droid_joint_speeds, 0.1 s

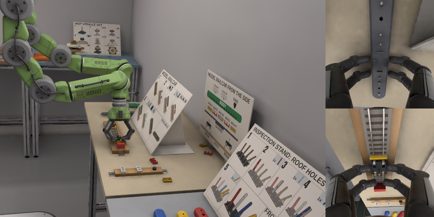R joints -7 -2 21 82 119 127 139, 470 -218 27, 1 -27 -96, 100 -1 1, 25, tips 18 -21 131, 18 19 132, -18 15 130, -18 -15 130. L joints -4 6 38 44 146 106 -116, 543 165 -3, 0 0 -100, 6 -100 0, 37, tips 18 27 131, 18 -27 130, -18 -27 130, -18 27 130. Torso joints 826. Base. Camera 209 -1606 681, 29 90 -33, 96 -27 9

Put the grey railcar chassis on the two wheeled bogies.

[0.00, 0.00, 0.00, 0.00, 0.00, 0.00, 0.00, 0.79, 0.000, 0.000, 0.000, 0.000, 0.000, 0.000, 0.000, 0.014, 0.000, 0.000, -0.014, 0.000, 0.00, 0.00, 0.00, 0.00, 0.00, 0.00, 0.00, 0.87, 0.000, 0.017, 0.001, 0.000, 0.000, 0.000, 0.000, 0.000, 0.000, 0.000, 0.000, 0.000, 0.000, 0.000, 0.000, 0.00]
